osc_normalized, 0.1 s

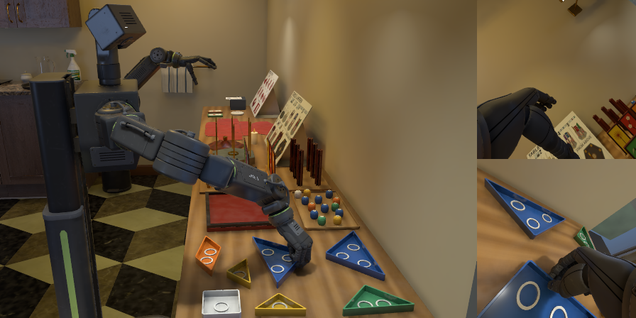R 492 -409 18, -7 7 -99, 70 -71 -10, 0, tips 13 35 104, 20 45 105, 6 45 105, -9 34 53, -18 33 48. L 397 430 397, 60 -22 -77, -72 26 -64, 81, tips 13 10 103, 18 -89 104, 3 -90 105, -11 -90 102, -24 -88 86. Base. Camera 133 -1307 606, 21 93 -31, 97 -23 0

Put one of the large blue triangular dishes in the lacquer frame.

[0.000, 0.007, 0.070, 0.000, 0.000, 0.000, 1.00, 0.000, 0.000, 0.000, 0.000, 0.000, 0.000, 0.000, 0.000, 0.000, 0.000, 0.000, -0.008, 0.003, -0.001, -0.010, 0.000, 0.000, 0.000, 0.000, 0.000, 0.000, -1.00, 0.000, 0.000, 0.000, 0.000, 0.000, 0.000, 0.000, 0.000, 0.000, 0.000, 0.000, 0.000, 0.000, 0.000, 0.000, 0.000, 0.000, 0.000]
